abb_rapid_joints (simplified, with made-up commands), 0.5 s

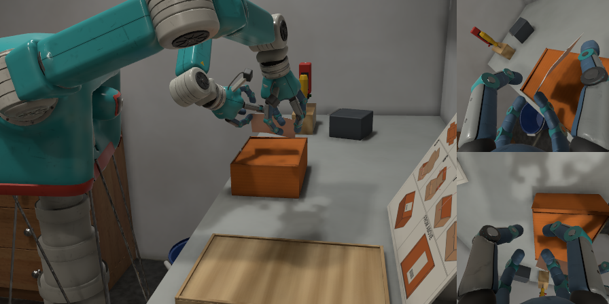R joints 111 45 -95 91 -76 59 128, 544 -66 182, 24 24 -94, -49 87 10, 39, tips 0 -26 123, 26 0 123, 0 26 123, -26 0 123. L joints 123 12 -107 98 79 -108 -116, 468 73 183, 63 65 -43, 73 -68 7, 90, tips 0 80 120, 27 0 122, 0 -24 123, -11 0 121. Torso joints 309. Base. Camera 388 -1105 447, 2 96 -30, 100 -3 -4
T_ROB_R: MoveAbsJ [111.2,44.9,-94.8,90.8,-75.6,58.6,128.1], v10, fine, tool0;
T_ROB_R: g_MoveTo 39.0;
T_ROB_R: Set_thumb [0.0,-26.3,123.3];
T_ROB_R: Set_index [26.3,0.0,123.0];
T_ROB_R: Set_middle [0.0,26.2,123.3];
T_ROB_R: Set_ring [-26.3,0.0,123.0];
T_ROB_L: MoveAbsJ [122.5,11.5,-106.7,97.8,78.9,-107.7,-115.7], v10, fine, tool0;
T_ROB_L: g_MoveTo 90.4;
T_ROB_L: Set_thumb [0.0,80.1,119.7];
T_ROB_L: Set_index [27.4,0.0,121.7];
T_ROB_L: Set_middle [0.0,-23.7,123.1];
T_ROB_L: Set_ring [-11.1,0.0,121.4];
Set_torso [309.3];
Set_base [0.0,0.0,0.0];

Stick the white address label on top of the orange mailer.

T_ROB_R: MoveAbsJ [111.0,44.8,-94.9,90.8,-75.7,58.5,128.2], v10, fine, tool0;
T_ROB_R: g_MoveTo 39.4;
T_ROB_R: Set_thumb [0.0,-26.4,123.3];
T_ROB_R: Set_index [26.7,0.0,123.1];
T_ROB_R: Set_middle [0.0,26.8,123.3];
T_ROB_R: Set_ring [-27.1,0.0,122.8];
T_ROB_L: MoveAbsJ [116.0,8.4,-107.0,95.3,74.4,-109.3,-113.7], v80, fine, tool0;
T_ROB_L: g_MoveTo 90.3;
T_ROB_L: Set_thumb [0.0,80.6,119.5];
T_ROB_L: Set_index [27.5,0.0,121.7];
T_ROB_L: Set_middle [0.0,-23.6,123.2];
T_ROB_L: Set_ring [-11.0,0.0,121.2];
Set_torso [311.0];
Set_base [-0.2,0.0,0.0];
